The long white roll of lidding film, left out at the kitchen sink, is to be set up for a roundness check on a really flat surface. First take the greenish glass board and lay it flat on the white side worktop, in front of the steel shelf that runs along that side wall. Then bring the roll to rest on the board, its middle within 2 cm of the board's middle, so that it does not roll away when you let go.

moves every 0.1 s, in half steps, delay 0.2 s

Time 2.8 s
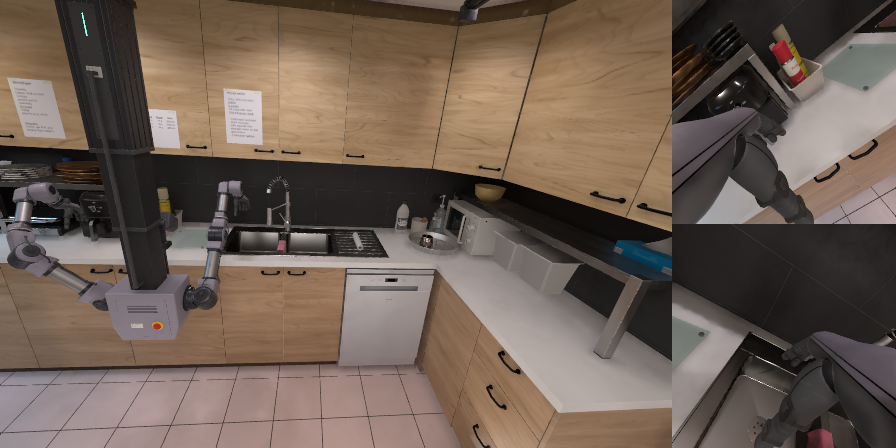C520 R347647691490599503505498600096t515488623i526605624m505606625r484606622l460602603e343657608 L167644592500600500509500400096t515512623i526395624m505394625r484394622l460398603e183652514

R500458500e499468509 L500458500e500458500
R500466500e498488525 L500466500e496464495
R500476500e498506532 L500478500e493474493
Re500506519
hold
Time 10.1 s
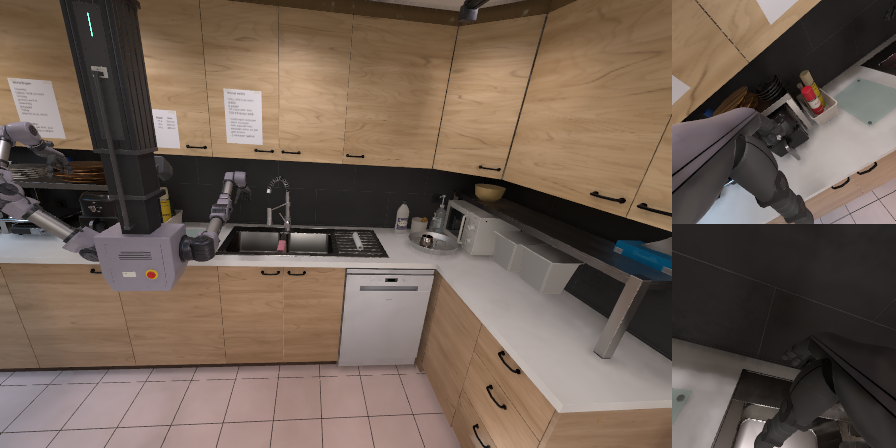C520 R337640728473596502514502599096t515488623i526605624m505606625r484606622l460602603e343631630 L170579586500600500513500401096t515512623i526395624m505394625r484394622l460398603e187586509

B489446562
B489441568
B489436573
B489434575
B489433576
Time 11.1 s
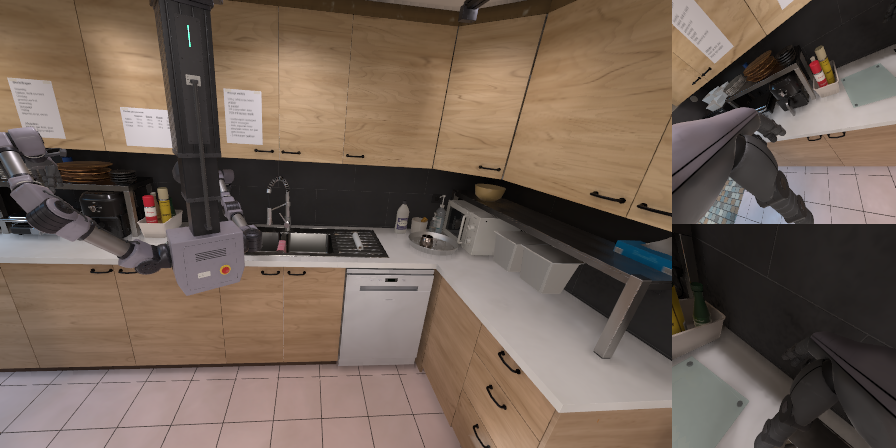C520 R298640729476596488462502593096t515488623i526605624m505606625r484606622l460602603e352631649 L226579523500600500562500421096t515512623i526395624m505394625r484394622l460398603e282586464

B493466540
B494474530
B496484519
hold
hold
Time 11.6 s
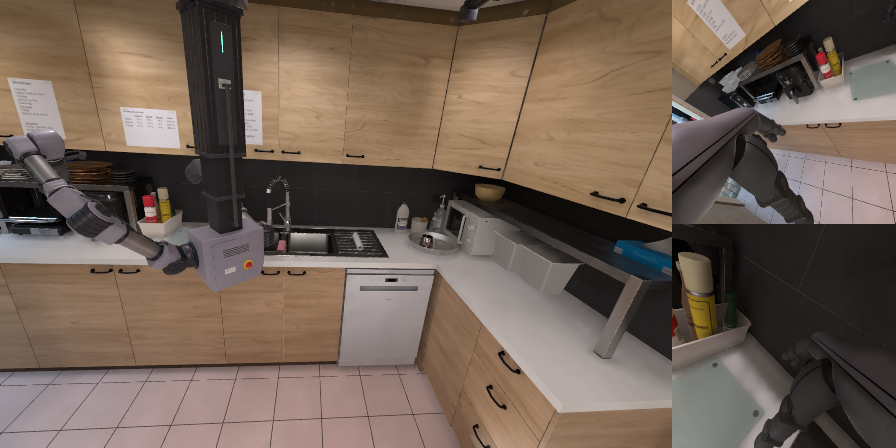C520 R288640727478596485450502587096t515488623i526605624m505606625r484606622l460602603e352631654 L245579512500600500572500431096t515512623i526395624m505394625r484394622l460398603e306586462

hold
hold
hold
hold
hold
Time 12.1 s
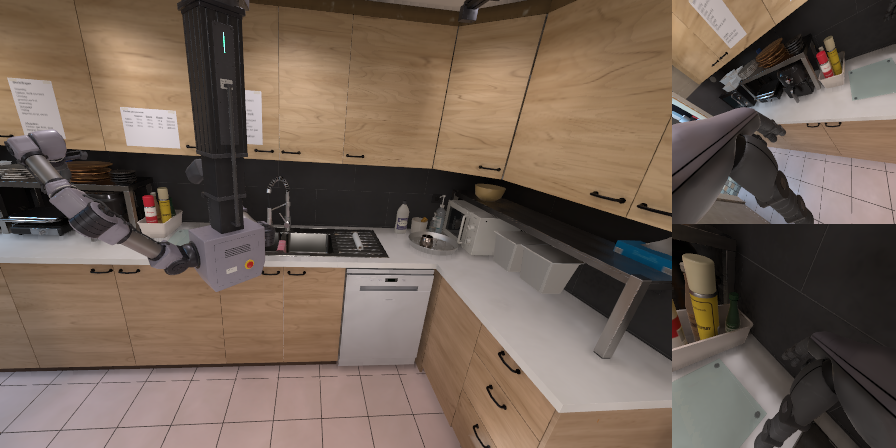C520 R287640726478596485449502586096t515488623i526605624m505606625r484606622l460602603e352631655 L245579512500600500572500431096t515512623i526395624m505394625r484394622l460398603e309586462

L499500502500502500500
L499500504502506501500
L498502511502510504500
L497502515506516506500
L495502518507520507500
L494502524509524508500
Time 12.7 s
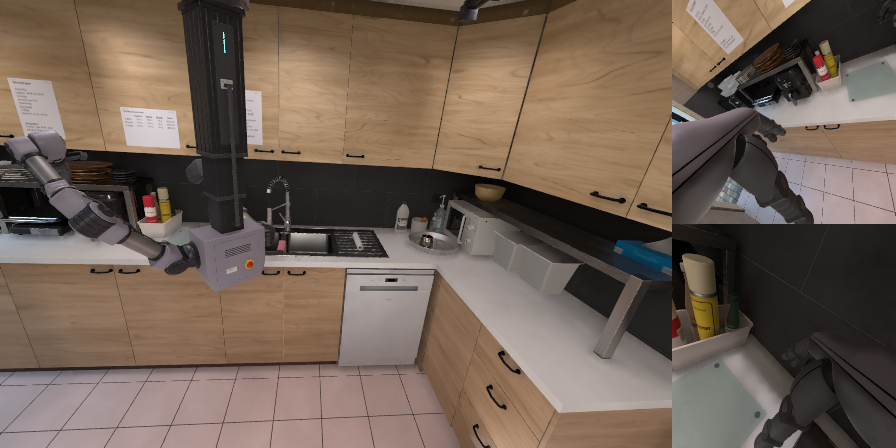C520 R287640726478596485449502586096t515488623i526605624m505606625r484606622l460602603e352631655 L245579513498600501568502427096t515512623i526395624m505394625r484394622l460398603e308586462

L493502529512528510500
L493500533515534514500
L495498537516536515500
L494496539520538518500
L494494542525540521500
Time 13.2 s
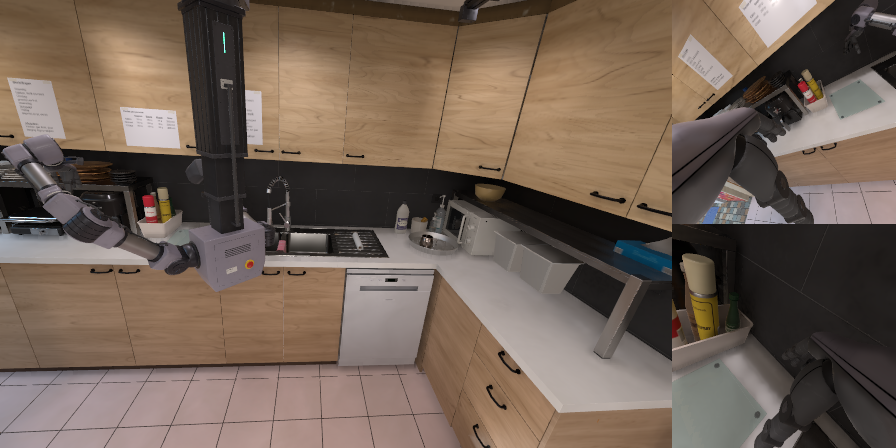C520 R287640726478596485449502586096t515488623i526605624m505606625r484606622l460602603e352631655 L243579522490599513545517412096t515512623i526395624m505394625r484394622l460398603e305589460

L494490542528538523500
L493486543533538526500
L492480542537536527500
L488474540541532529500
L486472536544528528500
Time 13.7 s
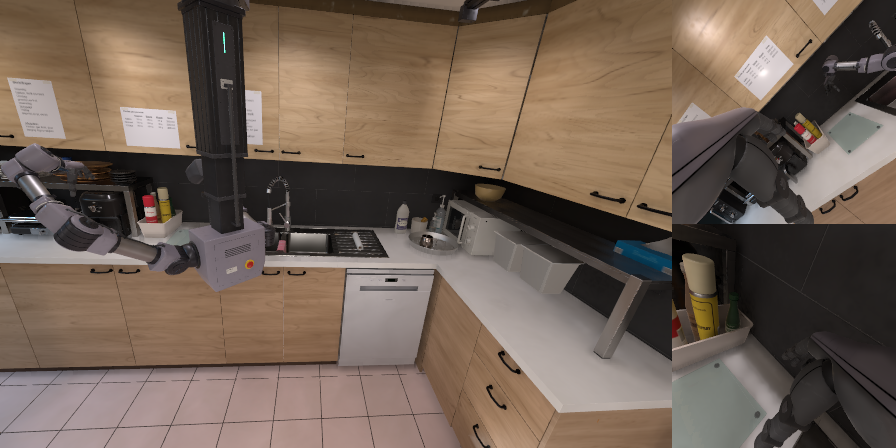C520 R287640726478596485449502586096t515488623i526605624m505606625r484606622l460602603e352631655 L241576534479588543505545411096t515512623i526395624m505394625r484394622l460398603e299596457

L483470530548522529500
L476468522551516528500
L467466517553508525500
L459470512552500519500
L446478506551494517500
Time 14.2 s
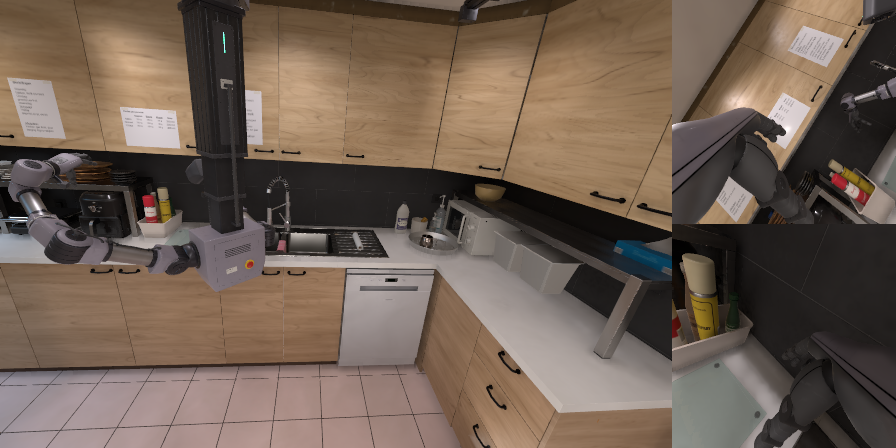C520 R287640726478596485449502586096t515488623i526605624m505606625r484606622l460602603e352631655 L235565545472549582470577444096t515512623i526395624m505394625r484394622l460398603e289609454

L435490501547486512500
L426506500542480506500
L421524501534474499500
L416546505526470493500
L415570514516470487500
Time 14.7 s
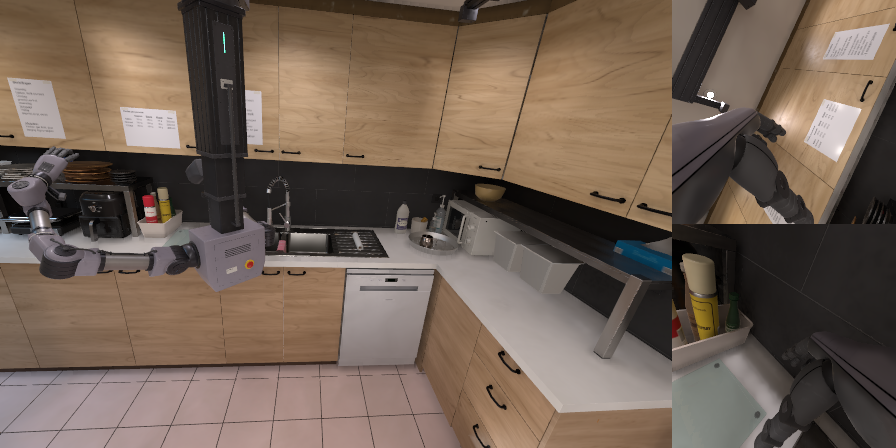C520 R287640726478596485449502586096t515488623i526605624m505606625r484606622l460602603e352631655 L219562545459513590467590472096t515512623i526395624m505394625r484394622l460398603e282620454

L423592524504474483500
L434616538493478481500
L453632553483484479500
L474658569471492474500e478570519
L489666572467502462500e479576525
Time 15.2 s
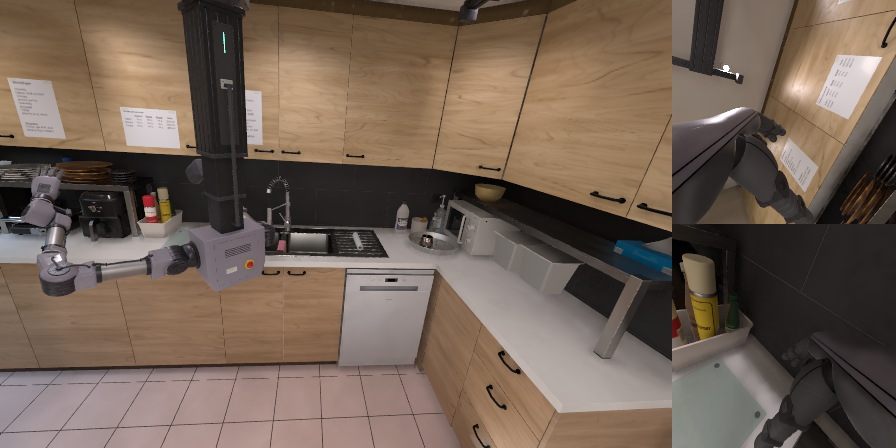C520 R287640726478596485449502586096t515488623i526605624m505606625r484606622l460602603e352631655 L197590553440517578489595470096t515512623i526395624m505394625r484394622l460398603e272643457

L499652557474508445500e478582534
L510634550479514434500e477580542
L509616537484508430500
L508602532489502426500
L501590524494494422500
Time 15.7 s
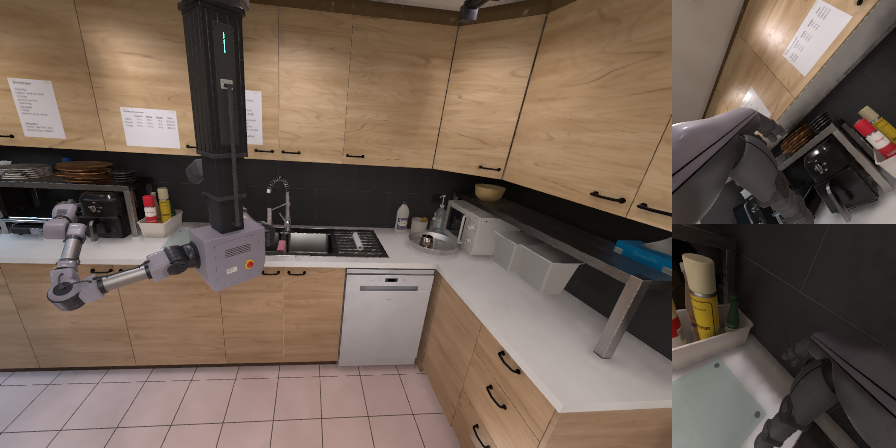C520 R287640726478596485449502586096t515488623i526605624m505606625r484606622l460602603e352631655 L197631568465559573532581450096t515512623i526395624m505394625r484394622l460398603e266665467

L494580520496484418500
L496572521497478417500
L501568524495474416500
L505566529494470422500
L505564539492470432500
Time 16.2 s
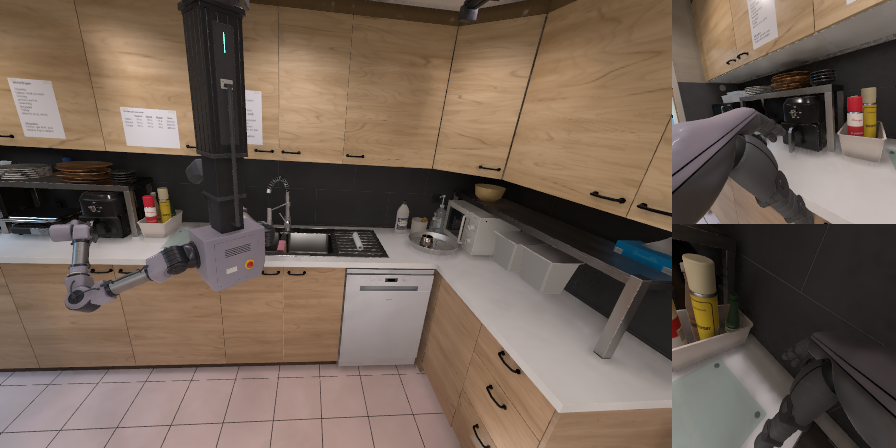C520 R287640726478596485449502586096t515488623i526605624m505606625r484606622l460602603e352631655 L199651574504571570581539455096t515512623i526395624m505394625r484394622l460398603e262679483

L507560552489476447500
L513552561488482459500
L521546566486484462500
L528540566484486466500
L539536568485488469500
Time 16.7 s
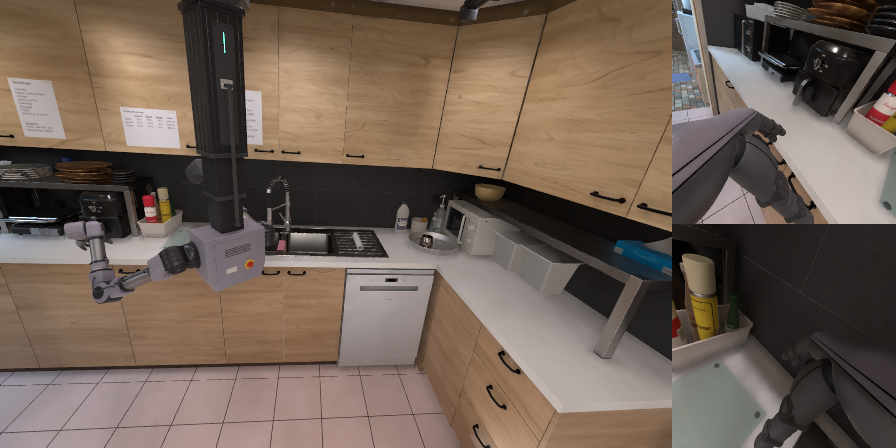C520 R287640726478596485449502586096t515488623i526605624m505606625r484606622l460602603e352631655 L202667587527568568596486476096t515512623i526395624m505394625r484394622l460398603e261690512

L542530571484494477500
L538524577484508495500
L531518580488520514500
L531518580490526522500
L532518576489526524500
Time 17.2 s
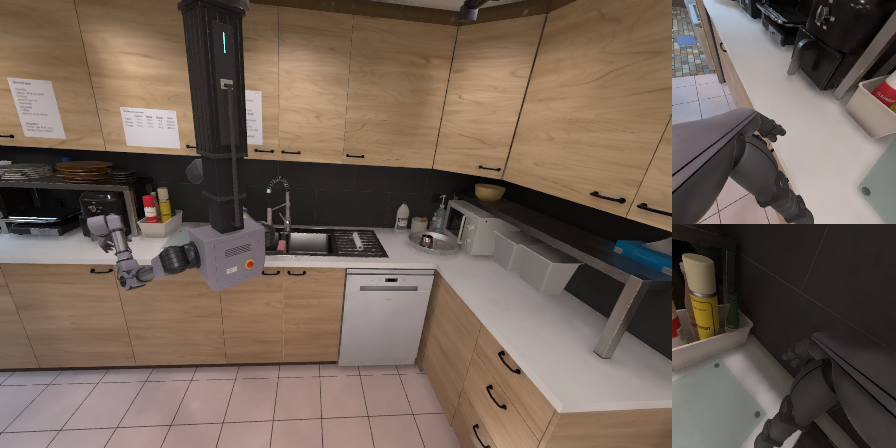C520 R287640726478596485449502586096t515488623i526605624m505606625r484606622l460602603e352631655 L213675606538572559592467481096t515512623i526395624m505394625r484394622l460398603e267692542

L534512572489526524500
L536508566490526522500
L537508560489524521500
L534506553490522520500
L535502549491522518500
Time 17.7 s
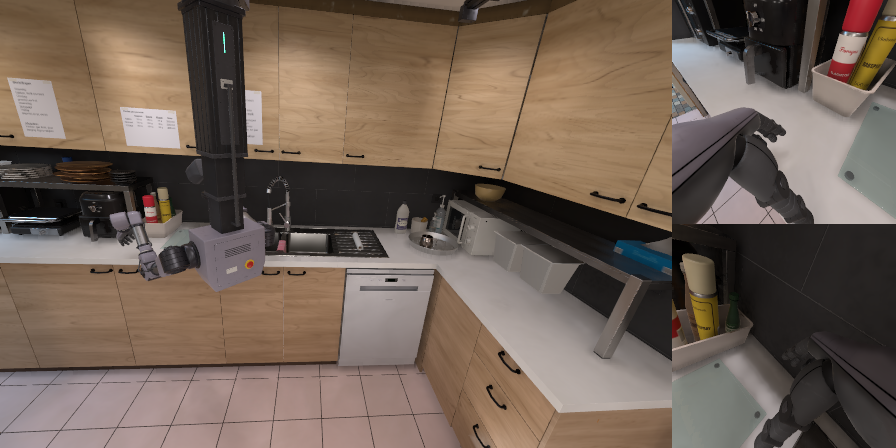C520 R287640726478596485449502586096t515488623i526605624m505606625r484606622l460602603e352631655 L222680625533584542591484461096t515512623i526395624m505394625r484394622l460398603e279691563

L532502542492518516500
L529500536493516514500
L528500530492514512500
L524498525493512510500
L517498521495510508500
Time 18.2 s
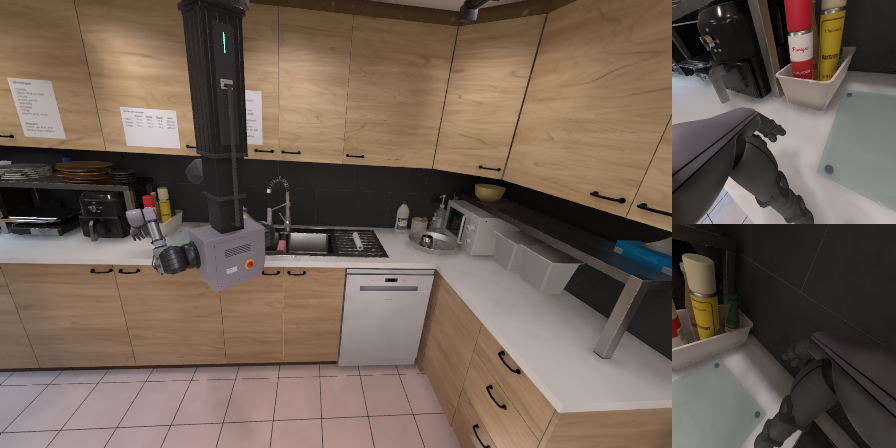C520 R287640726478596485449502586096t515488623i526605624m505606625r484606622l460602603e352631655 L230681637526592529584494446096t515512623i526395624m505394625r484394622l460398603e288688574

L512498515496508507500
L510498511
L505500503499502502500
L502500501
hold
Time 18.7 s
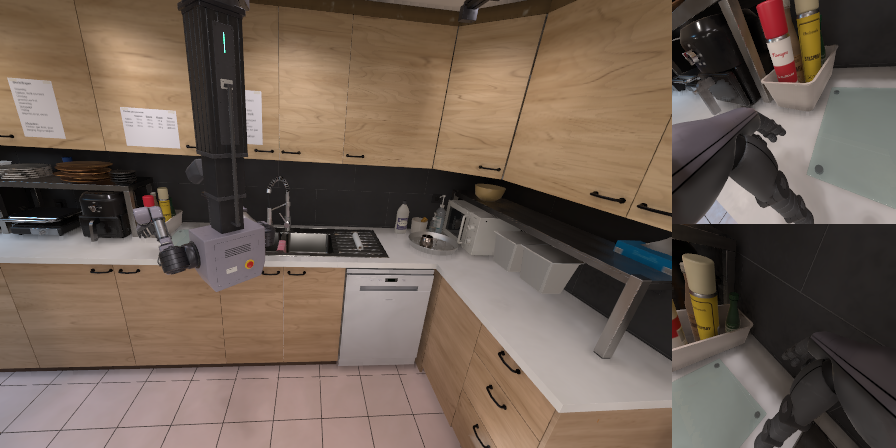C520 R287640726478596485449502586096t515488623i526605624m505606625r484606622l460602603e352631655 L234680641522595524580496440096t515512623i526395624m505394625r484394622l460398603e293686579

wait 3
Lm500513500r500505501
Lm500539491r502528499l503515506
Li500501500m500555468r505559477l510546501
Lm500544454r504556451l512561476
Lm500520462r502530449l508543452
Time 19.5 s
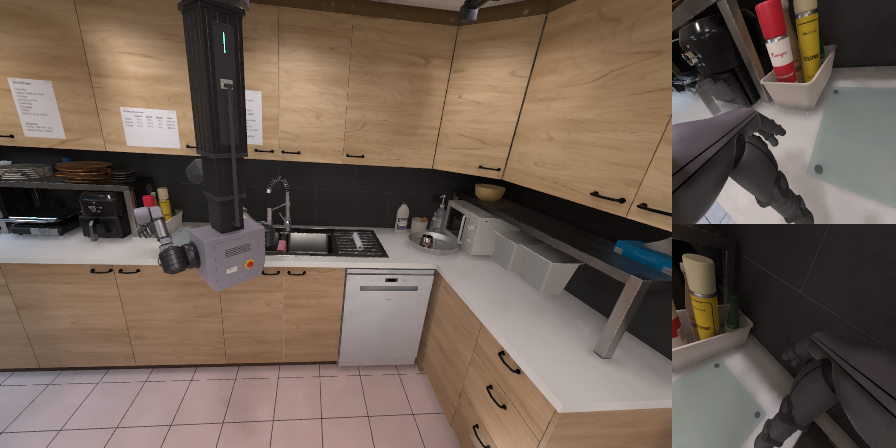C520 R287640726478596485449502586096t515488623i526605624m505606625r484606622l460602603e352631655 L234680641522595523580496440087t515512623i526395624m505424620r486415622l463409608e293686579

Ll503516462
Lr500502492l500501483
Lr500500498l500500495
Ll500499496
Rm500487500r500495501
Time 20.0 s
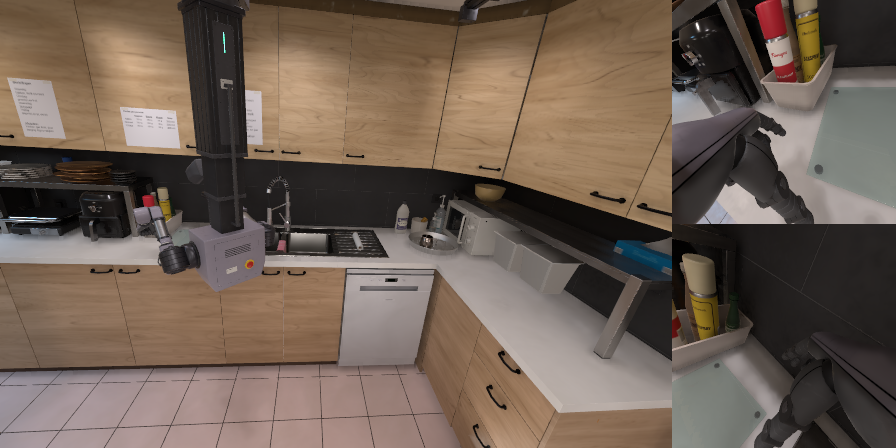C520 R287640726478596485449502586096t515488623i526605624m505606625r484606622l460602603e352631655 L234680641522595523580496440071t515512623i526396624m505456575r489460567l473464564e293686579

Rm500461491r502472499l503485506
Rm500445468r505441477l510454501
Ri500499500m500456454r504444451l512439476
Rm500480462r502471453l508457452
Rr500494471l503484462
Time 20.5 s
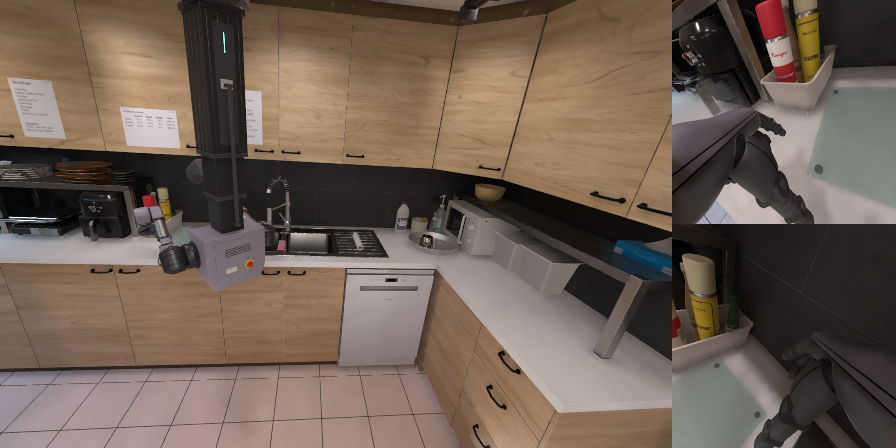C520 R287640726478596485449502586082t515488623i526605624m505564613r487570618l465580610e352631655 L234680641522595523580496440071t515512623i526396624m505456575r489460567l473463560e293686579

Rm500499494l500499483
Rr500499495l500500495
R501510503t500503501i499493501r500500498l500501496 L501504503t500497501i499507501
R501532510t500506501i499490501 L500508507t500494501i499510501
R501558517t500509501i499489501 L502516511t500491501i499512501
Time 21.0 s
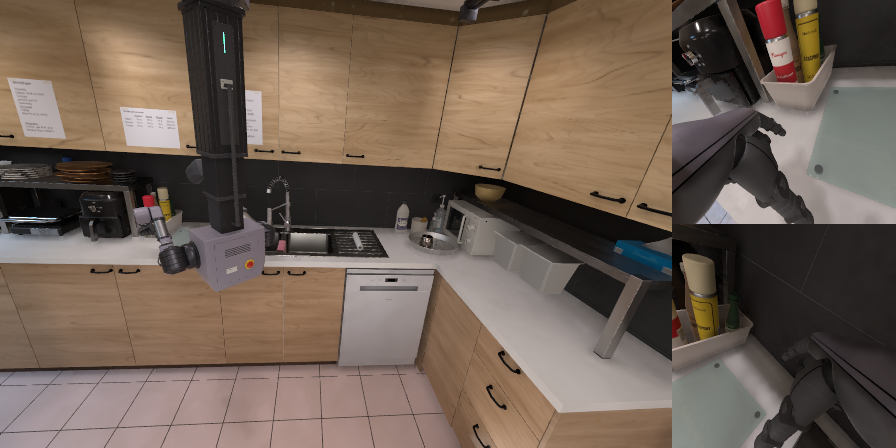C520 R287640726478596485449502586071t515488623i526604624m505543574r489540567l473536562e352631655 L234680641522595523580496440071t515512623i526396624m505456575r489460567l473463560e293686579

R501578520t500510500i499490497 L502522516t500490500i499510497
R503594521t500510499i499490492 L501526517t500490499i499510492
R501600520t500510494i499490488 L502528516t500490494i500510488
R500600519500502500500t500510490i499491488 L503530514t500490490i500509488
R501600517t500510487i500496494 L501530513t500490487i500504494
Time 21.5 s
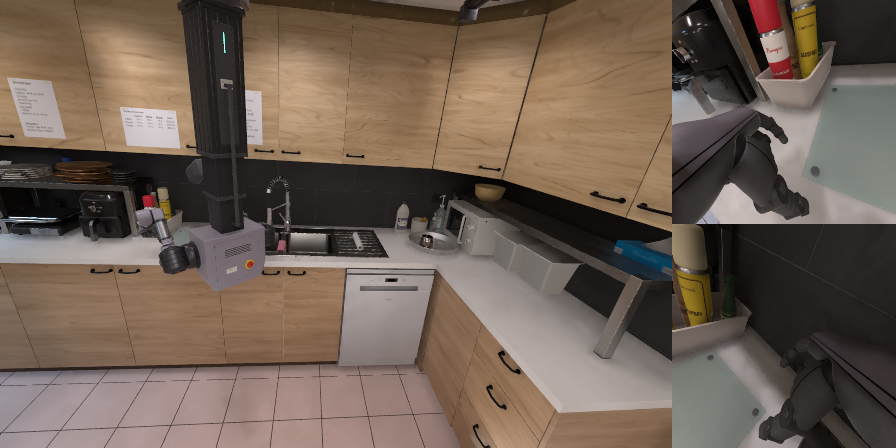C520 R288657731478596485450502586048t515501624i524586622m505543574r489540566l473537560e353645657 L235685644522595523580496440048t515499624i524414622m505456575r489460567l473463560e294687579

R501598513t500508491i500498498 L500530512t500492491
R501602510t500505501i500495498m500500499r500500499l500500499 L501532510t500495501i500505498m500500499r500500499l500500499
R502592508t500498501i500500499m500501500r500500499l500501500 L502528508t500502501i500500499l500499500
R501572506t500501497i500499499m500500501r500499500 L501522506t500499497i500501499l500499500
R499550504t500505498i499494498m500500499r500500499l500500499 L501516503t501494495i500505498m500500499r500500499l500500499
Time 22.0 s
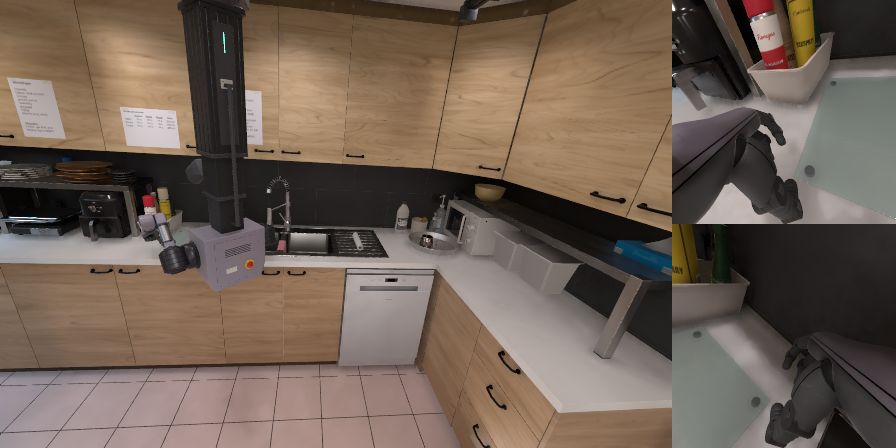C520 R288684735478596485450502587029t515516612i524576610m505543574r489540566l473537559e355662657 L235693648522595523580496440029t515484612i524424611m505456574r489460566l473463559e297690579

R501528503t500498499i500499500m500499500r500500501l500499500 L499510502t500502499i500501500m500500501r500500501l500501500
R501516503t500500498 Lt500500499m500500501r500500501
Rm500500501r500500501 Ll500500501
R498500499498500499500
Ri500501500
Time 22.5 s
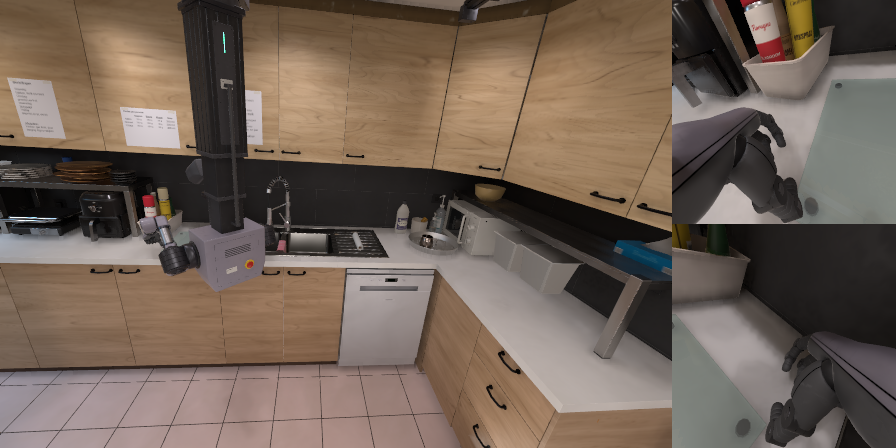C520 R288697736478596485450502587027t515516609i523574610m505543574r489540566l473537559e356668657 L235697649522595523580496440027t516483609i523425610m505456574r489460566l473463559e298692579

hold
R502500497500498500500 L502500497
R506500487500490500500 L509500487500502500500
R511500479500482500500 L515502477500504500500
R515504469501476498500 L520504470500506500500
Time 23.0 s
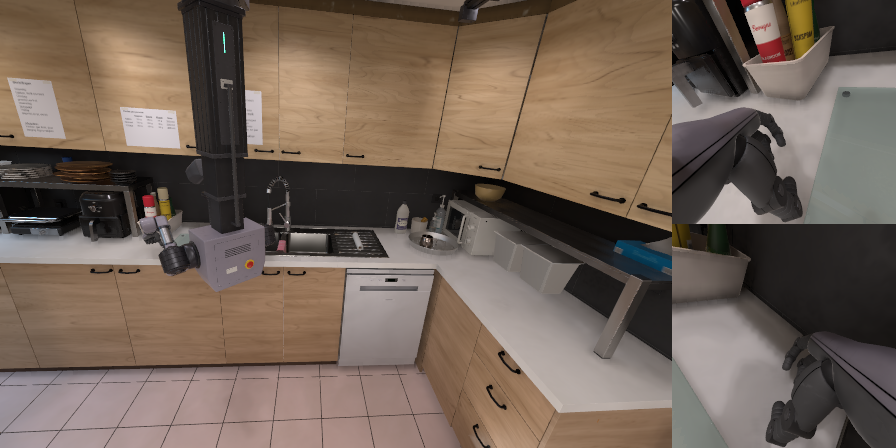C520 R288697735478596484450503586027t516517608i524575610m505543575r489540566l473537559e356668657 L235697648522595524580497440027t516482608i523425610m505456575r489460566l473462560e298692579

R515508467501472498500 L524508468500508500500
R515518467501468498500 L522516466500510500500
R512522474500470500500 L517522473501508498500
R507522486500478500500 L510524485501506498500
R502522497500486500500 L504524493498504499500
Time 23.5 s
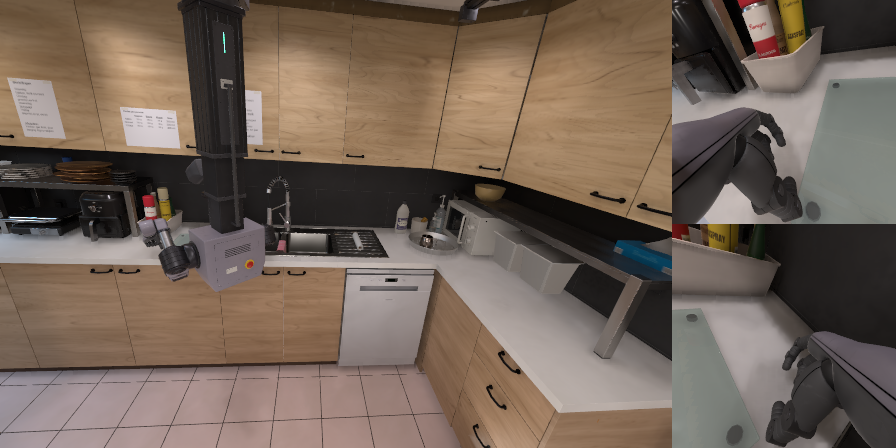C520 R292699728483597481431502573027t516517608i524576610m505543575r489540566l473537559e359678656 L240699640523595523576497435027t516482608i523425610m505456575r489460566l473462560e301699575

R500528500 L501526498
R500528500 L500528500
R501522498 L502528501
R503516499 L504530501t498501502
Lt497502502
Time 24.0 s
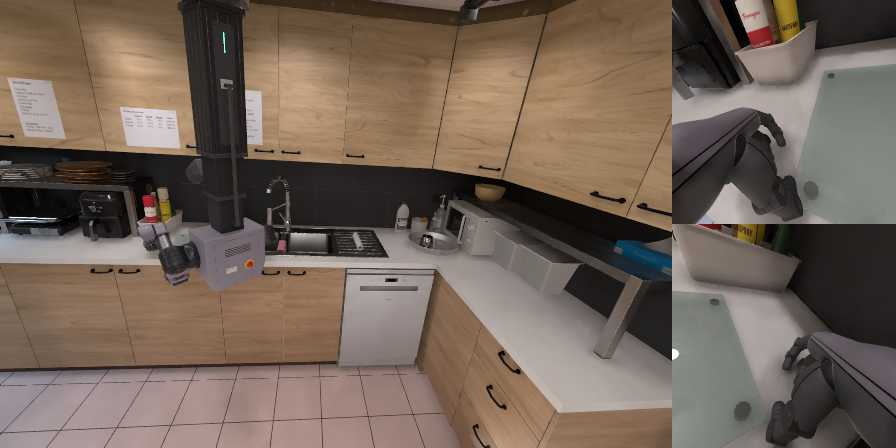C520 R292706726486597479423502564027t516517608i524576610m505543575r489540566l473537559e362681656 L241704638524595522574497433026t517482607i523425610m505456575r489460566l473462560e302703572

hold
hold
R504490498 L510508499t496503503
R504470498t499500501i500501501 L510490499
R503454499 L507470500t496505503
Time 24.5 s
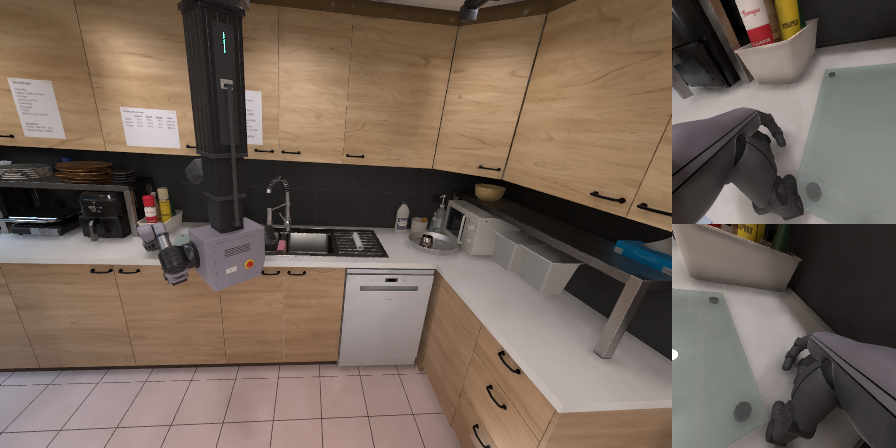C520 R292707726485597480423502564027t516517608i523575609m505543575r489540566l473537559e362682656 L241704638525595521574496433026t517481607i523425610m505456575r489460566l473462560e302702572

R497454498 L498460499503498502500
R478472490 L477470492501488503500t501500499
R458488480 L457488479497478505500t502498499
R447498475 L443496470494472506500t502498499
R443496475500502500500 L441496469494470506500
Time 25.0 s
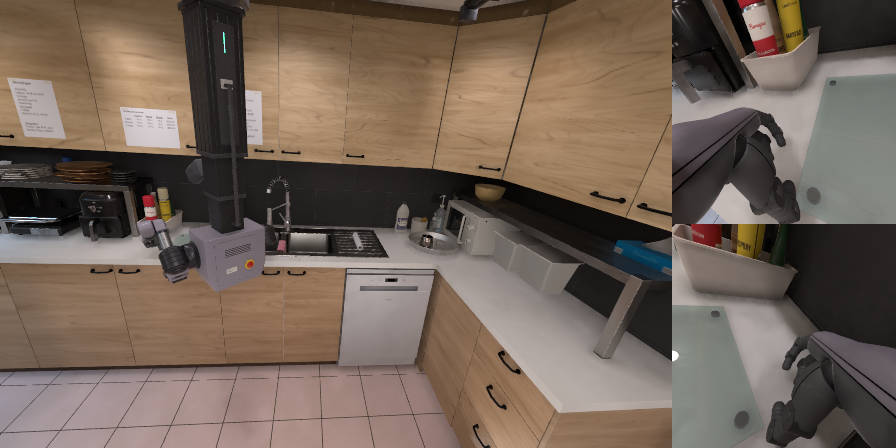C520 R291697725485597480423502564028t515517609i524576610m505543575r489540566l473537559e359677656 L240698638523595522576497436029t513485610i523425610m505456575r489460566l473462560e300700574

R454498479 L451496476495476504500
R467498485500502500500 L466498483496482502500
R482500491 L482500491498490503500
hold
hold
